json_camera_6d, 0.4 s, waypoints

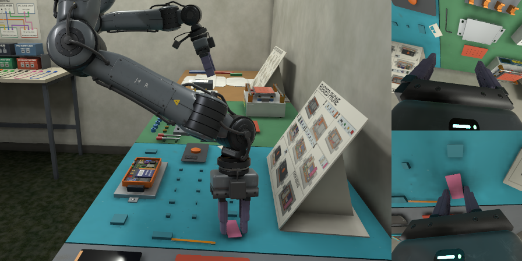R 81 207 776, 1 98 17, 99 -3 10, 34. L 55 -220 1324, 34 90 27, 7 -31 95, 94. Base. Camera 458, 1 -95 -31
{"right": {"position": [0.081, 0.207, 0.776], "rotation": [-0.101, -0.171, 0.980, 0.995, -0.027, 0.098], "gripper": 0.034}, "left": {"position": [0.055, -0.220, 1.324], "rotation": [-0.939, 0.300, 0.170, 0.073, -0.310, 0.948], "gripper": 0.094}, "base": [0.000, 0.000, 0.000]}

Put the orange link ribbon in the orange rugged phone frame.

{"right": {"position": [0.078, 0.174, 0.764], "rotation": [-0.162, -0.177, 0.971, 0.987, -0.038, 0.158], "gripper": 0.034}, "left": {"position": [0.055, -0.220, 1.324], "rotation": [-0.939, 0.300, 0.170, 0.073, -0.309, 0.948], "gripper": 0.094}, "base": [0.000, 0.000, 0.000]}
